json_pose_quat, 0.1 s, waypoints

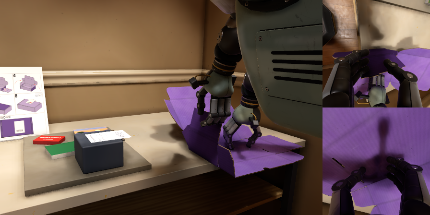R 547 -270 23, 21 -1 -98, 36 93 7, 49, tips 0 -34 145, 23 33 147, 0 33 146, -23 33 146. L 492 -80 151, 40 2 -92, 92 3 40, 34, tips 0 27 145, 23 -25 147, 0 -25 147, -23 -24 146. Base. Camera -108 340 321, 89 -41 -20, -41 -91 2
{"right": {"position": [0.547, -0.270, 0.023], "rotation": [0.105, 0.188, 0.976, 0.013], "gripper": 0.049, "thumb": [0.000, -0.034, 0.145], "index": [0.023, 0.033, 0.147], "middle": [0.000, 0.033, 0.146], "ring": [-0.023, 0.033, 0.146]}, "left": {"position": [0.492, -0.080, 0.151], "rotation": [0.139, 0.681, 0.704, 0.146], "gripper": 0.034, "thumb": [0.000, 0.027, 0.145], "index": [0.023, -0.025, 0.147], "middle": [0.000, -0.025, 0.147], "ring": [-0.023, -0.024, 0.146]}, "base": [0.000, 0.000, 0.000]}

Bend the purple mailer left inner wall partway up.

{"right": {"position": [0.544, -0.272, 0.010], "rotation": [0.104, 0.182, 0.978, 0.009], "gripper": 0.055, "thumb": [0.000, -0.040, 0.146], "index": [0.023, 0.039, 0.149], "middle": [0.000, 0.033, 0.147], "ring": [-0.023, 0.033, 0.147]}, "left": {"position": [0.469, -0.081, 0.150], "rotation": [0.139, 0.682, 0.704, 0.142], "thumb": [0.000, 0.028, 0.144], "index": [0.023, -0.025, 0.146], "middle": [0.000, -0.025, 0.146], "ring": [-0.023, -0.023, 0.146]}}
